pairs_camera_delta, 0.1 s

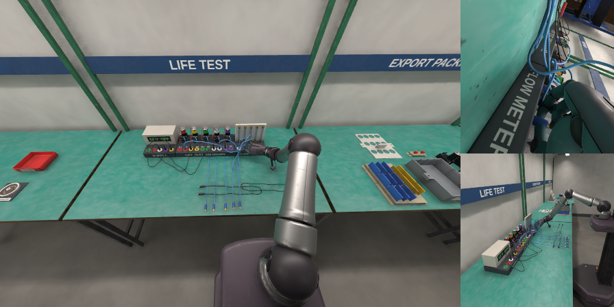R 137 -51 1032, -22 -46 86, -97 14 -18, 0, tips 14 40 104, 18 61 108, 6 45 63, -10 43 55, -22 42 51. Base. Camera 785, 0 -67 -74

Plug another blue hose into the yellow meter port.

position x=-2 y=+2 z=-3 rotation rx=+0.0 ry=+0.3 rz=-0.2 thumb thumb_x=+4 thumb_y=+1 thumb_z=-2 index index_x=+1 index_y=-7 index_z=-4 middle middle_x=+0 middle_y=-2 middle_z=+7 ring ring_x=+0 ring_y=-2 ring_z=+6 little little_x=+1 little_y=-2 little_z=+5 | base forward=+0 left=+0 turn_left=-0.1
